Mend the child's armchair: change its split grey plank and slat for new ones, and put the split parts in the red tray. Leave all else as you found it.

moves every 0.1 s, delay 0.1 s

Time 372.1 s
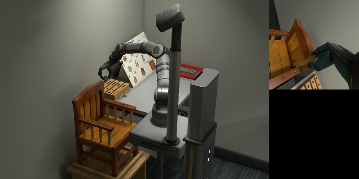C529 R453814862500600500400500490023t513521604i518556605m503556605e535755814

R482503524500491500500
R490512515
R496515506
Rt501510497i499493498
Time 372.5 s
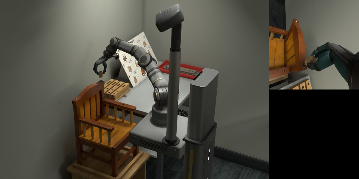C529 R446814871500600499403500476023t513521604i518556605m503556605e518772818

R500504501t500508498i499494499m501496499
hold
Rm500497499
hold
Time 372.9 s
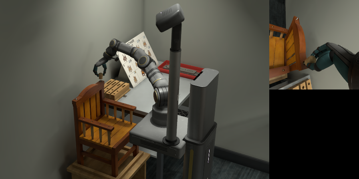C529 R446816872500600499403500476024t513521604i518557605m504556605e518773819

R500501500
R499505500
R498508499
R498508499
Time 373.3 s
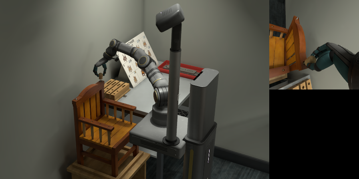C529 R446817872500600500403500476024t513521604i518557606m503556605e518773819

R499506500
hold
R500501501
hold
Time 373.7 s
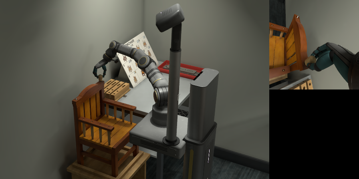C529 R445820872500600500403500476024t513521604i518557606m503556605e518774819

R499499500
R499499499
R499500498
R501500498
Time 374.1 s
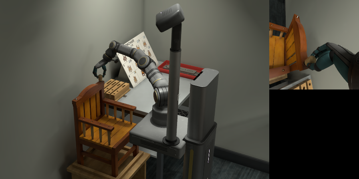C529 R445819872500600500403500476024t513521604i518556606m503556605e518774819

hold
R502499501
R501500501
R500501501
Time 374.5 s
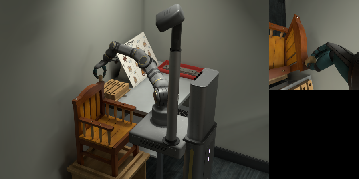C529 R445819871500600500403500476024t513521604i518556606m503556605e519773819

hold
hold
hold
R500501500
R500502500
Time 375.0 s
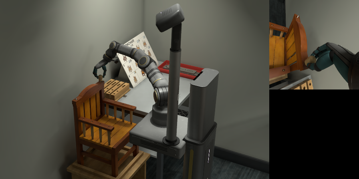C529 R445820871500600500403500476024t513521604i518556606m503556605e518774819

R500503500
R499503500500503500500
R499501500501517500500
R499500500501533500500
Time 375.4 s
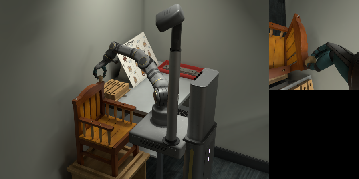C529 R445821871500600500403500477024t513520604i518556606m503556605e519774819

R500500499500547500500t500511498
R500501499500556500500t501513497i500494498m501497499
R500501499500562500500t502514497i500493498
R500502500500565500500m501495498
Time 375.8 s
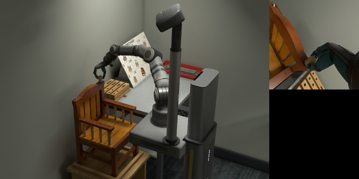C529 R445821871501600500403501526024t511520604i518556605m503556605e526758814

R500501500500566500500
R500500501500566500500t504512497m500494498
R500499501501567499500
R500499501501567499500
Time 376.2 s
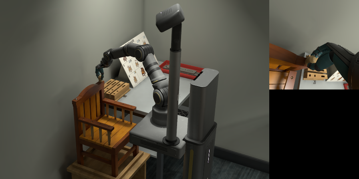C529 R445821872499600498451501587023t511522604i518557605m504557605e511747797

R499499500502564498500
R499499500502557498500
R499499500501549498500
R500499500500540499500
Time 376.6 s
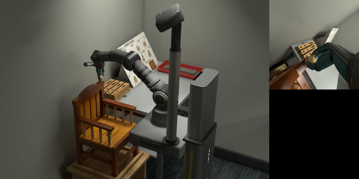C529 R445821872499600499526501596023t513521604i518556605m503556605e495758791

R500499499500525500500
R500499499500512500500
hold
hold
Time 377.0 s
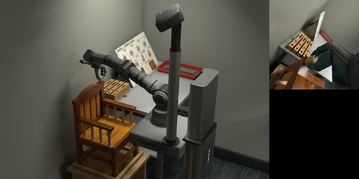C529 R445821872499600500559500581023t512521604i518556605m503556605e490771796

hold
R500499499500498500500t502508498i499494498m500497499
R500499499500493500500t500502500i500499500m500499500
R500499500500479500500t500499500i500501500m500501500
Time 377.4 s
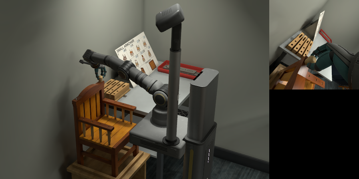C529 R445821872499600500559500581023t513521604i518556605m503557605e490772796

R500499500500463500500t500498500i500501500m500501500
R500500499500450500500t500498500i500502500m500502500e527446485
R501500499500441500500m500502500
R501500499500437500500
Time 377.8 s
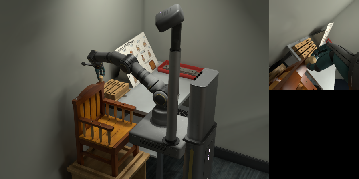C529 R445821872500600500526500597027t513518604i518558606m503558605e494758791

R501500499500435500500i500502500
R500500500500434500500
R500500501500434501500
R500498502499434501500
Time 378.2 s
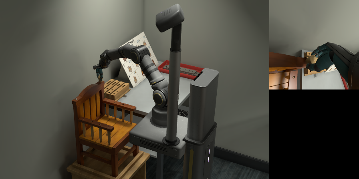C529 R445822871501600499450501587030t513518604i518560606m503560605e510747796

R500496502499435502500
R501495503499438502500
R501497503499445502500
R501498503499451502500
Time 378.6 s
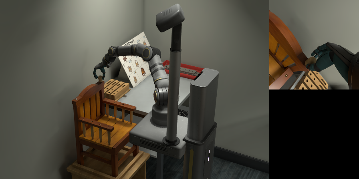C529 R445821871502600501403502526031t513517605i518561606m503560605e525758814

R501501502499463501500t499502500
R502502501499479501500
hold
Rt499503500
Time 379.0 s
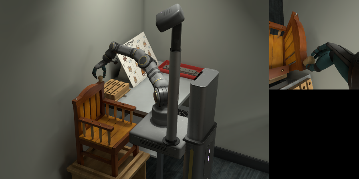C529 R445821872500600501403500478032t513516605i518561606m503560605e518774819

hold
Rt499502499
Rt500502499
hold
R500500499
hold
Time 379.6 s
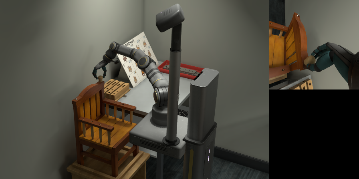C529 R445821872500600500403500477030t512518604i518561606m503560605e518774819

hold
hold
R500500500500501500500t501500500i500496500m500496500
R501500500500502500500t501499501i500494500m500495500
R501500500500504500500i500494500m500495500
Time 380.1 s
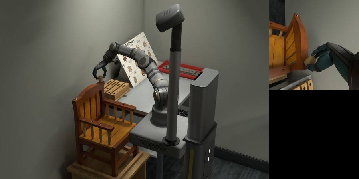C529 R445821872500600500403500477030t512518604i518560606m503560605e518774819

R501500500500505500500i500494500m500495500
R501500500500508500500t500502500i499498500m500499500
R500499500500514500500t500507499i499495499m500498499
R500499501500529500500t501511497i499493497m500497498
